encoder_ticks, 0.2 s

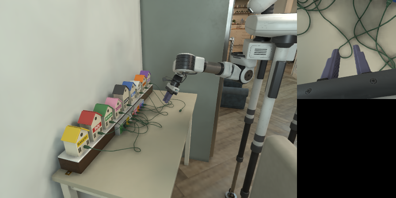R joints -42 106 107 128 -66 -84 -127, 686 -50 101, 40 30 -86, 60 -80 0, 28. Torso joints 667. Base. Camera 381 1132 642, 32 -86 -40, -94 -33 -3
1572,3249,3270,3505,1296,1093,602,28,667,0,0,2048

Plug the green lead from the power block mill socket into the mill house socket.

1661,3214,3277,3527,1261,999,419,28,668,0,0,2048
